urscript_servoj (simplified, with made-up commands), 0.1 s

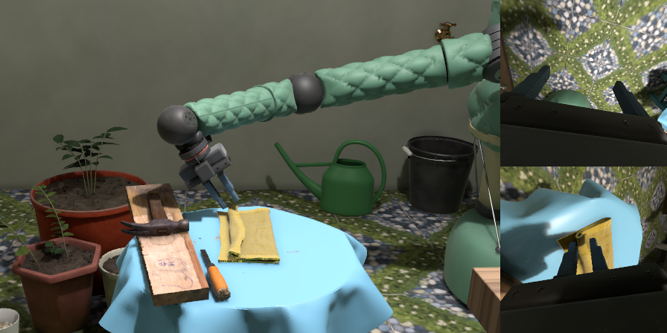R joints -42 69 53 68 101 -111 -30, 360 -983 464, 3 55 -83, 3 83 55, 22. L joints 89 26 -79 98 -89 100 -108, 763 -13 651, 0 0 -100, 0 -100 0, 110. Torso joints 220. Camera 1724 -1057 1016, -94 8 -33, 8 100 3
right: servoj([-0.7286, 1.2124, 0.9258, 1.1794, 1.7685, -1.9288, -0.5198])
right: rq_move(204)
left: servoj([1.5595, 0.4532, -1.3786, 1.7133, -1.5577, 1.7534, -1.8812])
left: rq_move(0)
set_torso([0.220])

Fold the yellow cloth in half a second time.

right: servoj([-0.7297, 1.2336, 0.9483, 1.1612, 1.7403, -1.9561, -0.5997])
